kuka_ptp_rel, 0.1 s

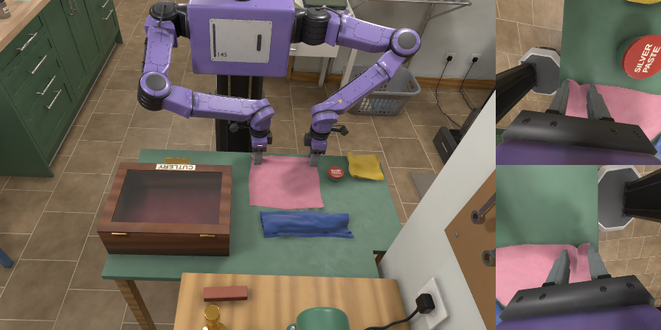R joints 75 6 73 103 -83 -90 34, 312 73 14, 0 1 -100, -100 -6 0, 35. L joints 91 78 52 133 -97 -75 -9, 313 278 14, 0 0 -100, 100 -3 0, 35. Torso joints 845. Base. Camera 1200 9 931, -68 2 -73, -1 100 4

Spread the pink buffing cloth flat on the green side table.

R: PTP_REL {A1 0.12, A2 0.03, A3 0.08, A4 -0.01, A5 0.16, A6 -0.01, A7 -0.10}
R: GRIP(31.1)
L: PTP_REL {A1 0.02, A2 -0.05, A3 0.02, A4 -0.13, A5 0.12, A6 0.12, A7 -0.18}
L: GRIP(30.7)
